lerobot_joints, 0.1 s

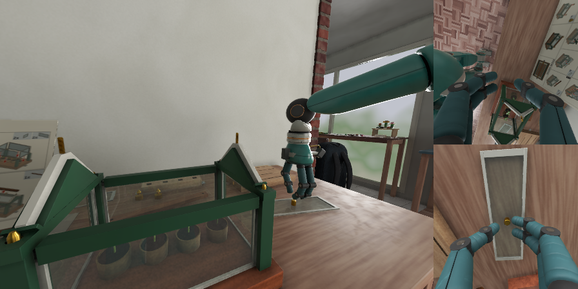R joints 81 78 -85 87 98 -73 -142, 488 -405 46, 0 0 -100, -98 22 0, 20, tips 0 -19 145, 12 18 146, -12 18 146. L joints 120 90 -78 123 -56 98 76, 314 256 313, -1 0 -100, 97 25 -1, 28, tips 0 23 146, 12 -22 146, -12 -22 147. Torso joints 481. Base. Head -22 8. Camera 194 -34 246, 92 -37 -14, -37 -93 0
{"right_j1.pos": 81.4, "right_j2.pos": 77.6, "right_j3.pos": -84.7, "right_j4.pos": 86.6, "right_j5.pos": 97.7, "right_j6.pos": -72.5, "right_j7.pos": -142.2, "right_grip.pos": 16, "right_thumb_x.pos": 0.0, "right_thumb_y.pos": -19.3, "right_thumb_z.pos": 145.5, "right_index_x.pos": 11.5, "right_index_y.pos": 18.1, "right_index_z.pos": 146.4, "right_middle_x.pos": -11.5, "right_middle_y.pos": 17.8, "right_middle_z.pos": 146.1, "left_j1.pos": 120.3, "left_j2.pos": 90.2, "left_j3.pos": -78.2, "left_j4.pos": 123.4, "left_j5.pos": -55.8, "left_j6.pos": 98.4, "left_j7.pos": 76.0, "left_grip.pos": 22, "left_thumb_x.pos": 0.0, "left_thumb_y.pos": 23.0, "left_thumb_z.pos": 145.7, "left_index_x.pos": 11.5, "left_index_y.pos": -22.3, "left_index_z.pos": 146.4, "left_middle_x.pos": -11.5, "left_middle_y.pos": -21.7, "left_middle_z.pos": 146.8, "t1.pos": 480.9, "forward.pos": 0.0, "left.pos": 0.0, "turn_left.pos": 0.0, "pan.pos": -21.9, "tilt.pos": 8.0}

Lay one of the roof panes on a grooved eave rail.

{"right_j1.pos": 79.5, "right_j2.pos": 76.5, "right_j3.pos": -85.0, "right_j4.pos": 86.1, "right_j5.pos": 96.6, "right_j6.pos": -70.5, "right_j7.pos": -141.8, "right_grip.pos": 13, "right_thumb_x.pos": 0.0, "right_thumb_y.pos": -15.3, "right_thumb_z.pos": 144.5, "right_index_x.pos": 11.5, "right_index_y.pos": 16.1, "right_index_z.pos": 146.4, "right_middle_x.pos": -11.5, "right_middle_y.pos": 16.8, "right_middle_z.pos": 146.1, "left_j1.pos": 120.2, "left_j2.pos": 90.2, "left_j3.pos": -78.2, "left_j4.pos": 123.5, "left_j5.pos": -55.8, "left_j6.pos": 98.4, "left_j7.pos": 75.9, "left_grip.pos": 22, "left_thumb_x.pos": 0.0, "left_thumb_y.pos": 23.2, "left_thumb_z.pos": 145.7, "left_index_x.pos": 11.5, "left_index_y.pos": -22.4, "left_index_z.pos": 146.4, "left_middle_x.pos": -11.5, "left_middle_y.pos": -21.9, "left_middle_z.pos": 146.9, "t1.pos": 480.9, "forward.pos": 0.0, "left.pos": -0.1, "turn_left.pos": 0.0, "pan.pos": -21.9, "tilt.pos": 8.0}
